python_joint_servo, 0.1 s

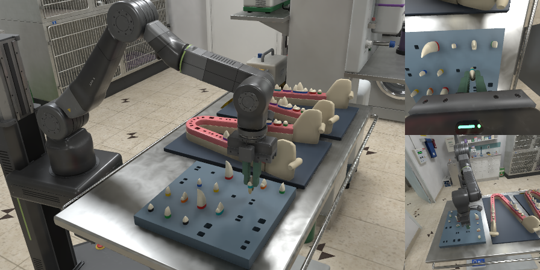R joints 1 51 55 0 74 95, 696 -82 948, 0 0 -100, 99 -11 0, 13. Torso joints 428. Base. Camera 907 -880 1494, -35 82 -45, 93 37 -5
arm.servo_j([0.026, 0.891, 0.953, 0.000, 1.297, 1.658])
arm.gripper.move(0.013)
torso.move(0.428)
base.move(0.000, 0.000, 0.000)

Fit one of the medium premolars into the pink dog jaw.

arm.servo_j([-0.032, 0.824, 1.009, 0.000, 1.309, 1.551])
arm.gripper.move(0.000)
